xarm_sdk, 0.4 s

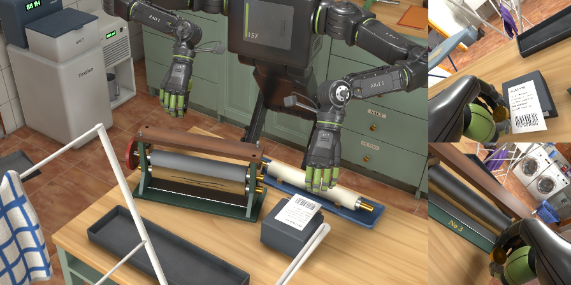R 448 -113 176, 0 0 -100, 99 16 0, 21, tips 15 31 124, 21 67 125, 4 67 125, -13 63 122, -28 64 109. L 560 321 156, 0 1 -100, -99 -17 0, 21, tips 16 -30 124, 22 -65 125, 4 -67 125, -13 -62 121, -28 -63 109. Base. Camera 1567 557 1011, -72 -37 -59, -45 89 0
right.set_servo_cartesian([447.8, -113.3, 175.6, 179.8, 0.2, 99.4])
right.set_gripper_position(190)
right.move_thumb(15.4, 30.7, 123.5)
right.move_index(20.7, 67.2, 125.1)
right.move_middle(3.8, 67.1, 124.9)
right.move_ring(-12.6, 63.0, 121.8)
right.move_little(-27.6, 64.3, 109.2)
left.set_servo_cartesian([560.0, 320.9, 156.0, -180.0, 0.6, -80.2])
left.set_gripper_position(183)
left.move_thumb(15.8, -30.4, 123.8)
left.move_index(21.6, -65.0, 125.4)
left.move_middle(4.3, -67.1, 125.1)
left.move_ring(-12.7, -61.6, 121.4)
left.move_little(-27.8, -63.5, 109.4)
base.move(0.0, 0.0, 0.0)

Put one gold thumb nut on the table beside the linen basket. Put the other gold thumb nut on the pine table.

right.set_servo_cartesian([436.9, -111.6, 76.8, 180.1, 0.0, 99.4])
right.set_gripper_position(57)
right.move_thumb(18.6, 52.2, 115.5)
right.move_index(20.9, 52.9, 121.0)
right.move_middle(4.5, 60.8, 122.6)
right.move_ring(-12.6, 63.5, 121.8)
left.set_servo_cartesian([576.8, 405.5, 105.4, -180.0, 0.6, -79.8])
left.set_gripper_position(51)
left.move_thumb(16.9, -50.6, 116.7)
left.move_index(20.2, -52.0, 121.3)
left.move_middle(4.9, -58.3, 121.6)
left.move_ring(-12.7, -61.5, 121.5)
base.move(0.0, -0.1, 0.0)
